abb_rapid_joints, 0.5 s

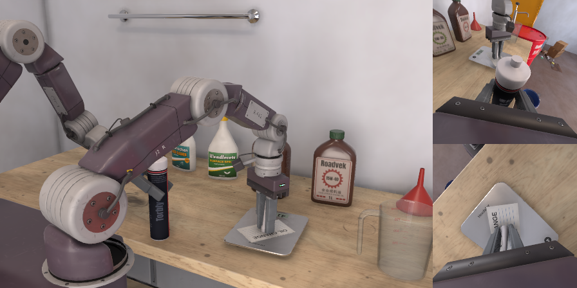R joints 13 57 62 0 61 -164, 541 -302 35, 0 0 -100, 49 87 0, 22. L joints -10 29 126 96 48 -149, 417 -76 130, 21 -79 -57, -97 -25 0, 48. Torso joints 695. Camera -381 -681 546, 83 47 -29, 49 -87 0
T_ROB_R: MoveAbsJ [13.5,56.8,62.4,0.1,60.9,-164.1], vmax, fine, tool0;
T_ROB_R: g_MoveTo 21.6;
T_ROB_L: MoveAbsJ [-10.5,29.4,125.6,95.7,48.3,-149.4], vmax, fine, tool0;
T_ROB_L: g_MoveTo 48.3;
Set_torso [694.8];

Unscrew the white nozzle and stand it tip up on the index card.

T_ROB_R: MoveAbsJ [13.4,56.8,62.2,0.1,61.1,-164.0], vmax, fine, tool0;
T_ROB_R: g_MoveTo 41.3;
T_ROB_L: MoveAbsJ [-10.6,29.4,125.5,95.6,48.2,-149.2], vmax, fine, tool0;
T_ROB_L: g_MoveTo 80.3;
